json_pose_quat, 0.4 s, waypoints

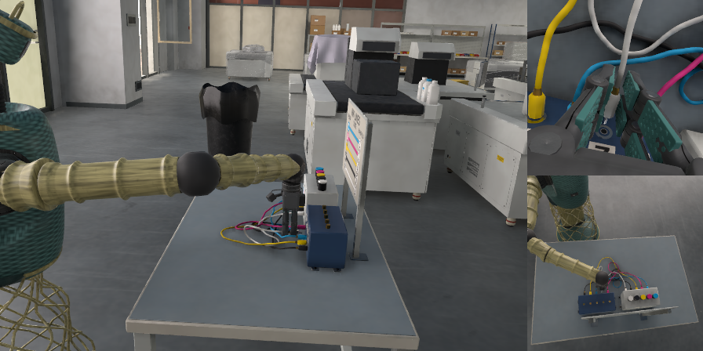R 928 -109 59, 1 0 -100, 35 94 0, 13. Base. Camera 369 -1497 726, 30 91 -30, 95 -30 3
{"arm": {"position": [0.928, -0.109, 0.059], "rotation": [0.006, 0.179, 0.984, -0.001], "gripper": 0.013}, "base": [0.000, 0.000, 0.000]}

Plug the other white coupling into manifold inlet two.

{"arm": {"position": [0.934, -0.109, 0.060], "gripper": 0.000}}
